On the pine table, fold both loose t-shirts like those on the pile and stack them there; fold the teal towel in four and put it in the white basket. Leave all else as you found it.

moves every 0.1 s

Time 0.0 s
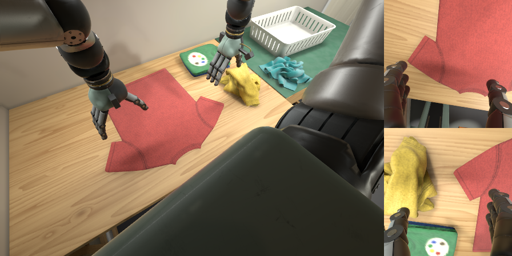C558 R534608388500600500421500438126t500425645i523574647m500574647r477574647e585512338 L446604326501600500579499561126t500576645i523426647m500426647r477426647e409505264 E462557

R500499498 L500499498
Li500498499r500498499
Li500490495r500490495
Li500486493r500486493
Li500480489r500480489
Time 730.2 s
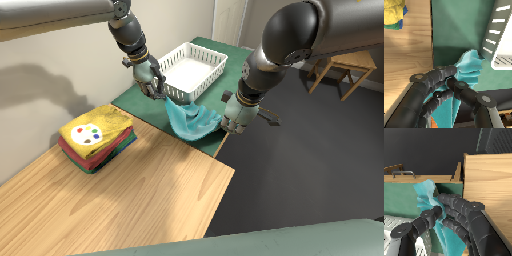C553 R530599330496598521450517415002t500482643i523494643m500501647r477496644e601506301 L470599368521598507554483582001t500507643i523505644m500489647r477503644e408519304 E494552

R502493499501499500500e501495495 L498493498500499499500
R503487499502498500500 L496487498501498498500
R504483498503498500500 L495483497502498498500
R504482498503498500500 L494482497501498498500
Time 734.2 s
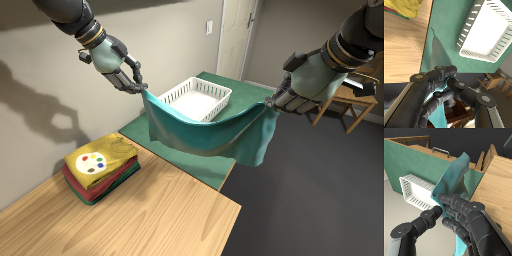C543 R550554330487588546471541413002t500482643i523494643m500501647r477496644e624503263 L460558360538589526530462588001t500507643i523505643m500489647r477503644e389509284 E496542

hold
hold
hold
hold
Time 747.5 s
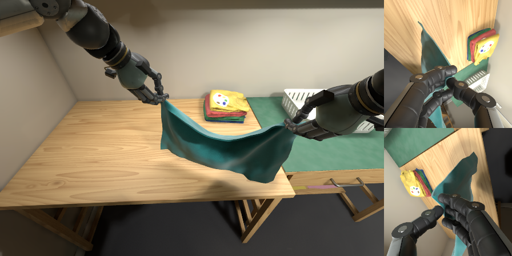C542 R564566326487584553469547417001t500483643i523494643m500502648r477495644e635518251 L475564359544584532531452582001t500506643i523505643m500488647r477503644e385516291 E500542

B488493519
Rt500507497r500499500 B495497508
hold
hold
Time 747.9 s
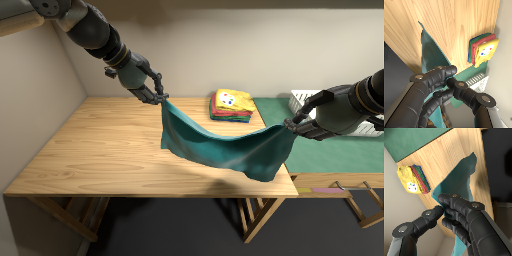C542 R564566326487584553469547417001t500484643i523494643m500503648r477494644e635518251 L475564359544584532531452582001t500506643i523505643m500488647r477503644e385516291 E500542

hold
hold
hold
hold
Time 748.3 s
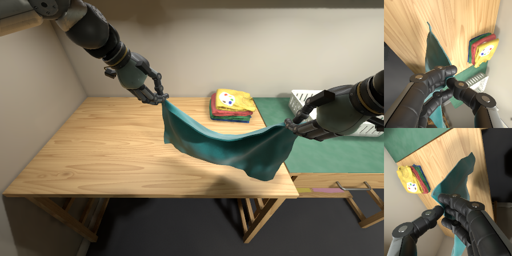C543 R564566325487584553469547417001t500484643i523494643m500503648r477494644e635518250 L475564359544584532531452582001t500506643i523505643m500488647r477503644e385516290 E500542

hold
hold
hold
hold
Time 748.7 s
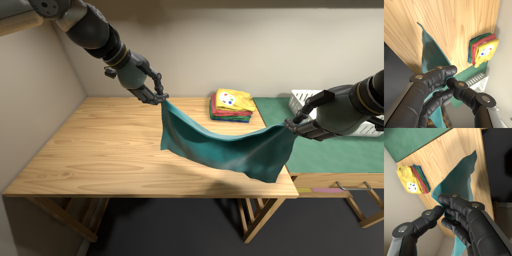C543 R564566325487584553469547417001t500484643i523494643m500503648r477494644e635518250 L475564359544584532531452582001t500506643i523505643m500488647r477503644e385516290 E500542

hold
hold
hold
hold
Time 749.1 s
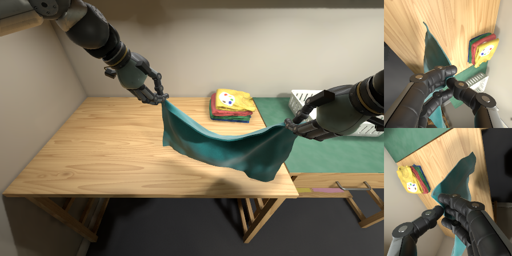C543 R564566325487584553469547417001t500484643i523494643m500503648r477494644e635518250 L475564359544584532531452582001t500506643i523505643m500488647r477503644e385516290 E500542

hold
hold
hold
hold
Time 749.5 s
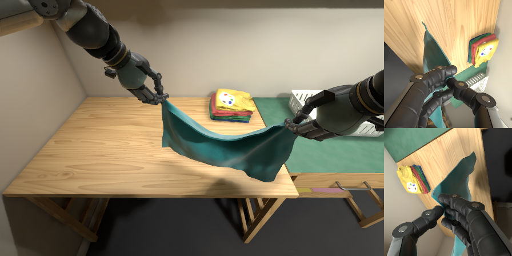C543 R564566325487584553469547417001t500484643i523494643m500503648r477494644e635518250 L475564359544584532531452582001t500506643i523505643m500488647r477503644e385516290 E500542

hold
hold
hold
hold
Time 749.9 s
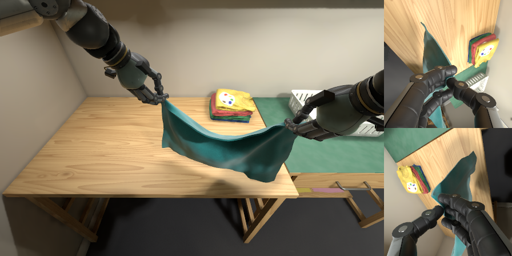C543 R564566325487584553469547417001t500484643i523494643m500503648r477494644e635518250 L475564359544584532531452582001t500506643i523505643m500488647r477503644e385516290 E500542

hold
hold
hold
hold
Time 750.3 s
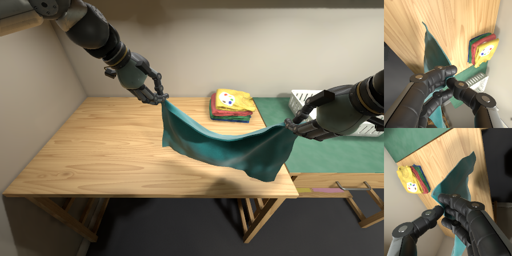C543 R564566325487584553469547417001t500484643i523494643m500503648r477494644e635518250 L475564359544584532531452582001t500506643i523505643m500488647r477503644e385516290 E500542

hold
hold
hold
hold
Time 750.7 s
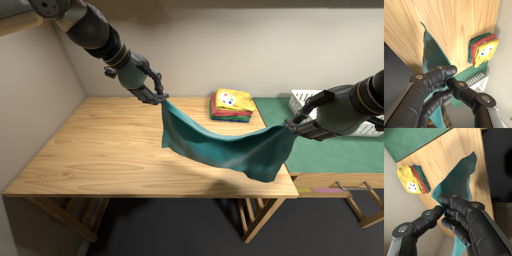C543 R564566325487584553469547417001t500484643i523494643m500503648r477494644e635518250 L475564359544584532531452582001t500506643i523505643m500488647r477503644e385516290 E500542

hold
hold
hold
hold
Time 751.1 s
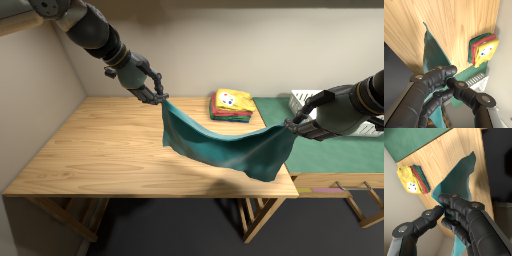C543 R564566325487584553469547417001t500484643i523494643m500503648r477494644e635518250 L475564359544584532531452582001t500506643i523505643m500488647r477503644e385516290 E500542

hold
hold
hold
hold
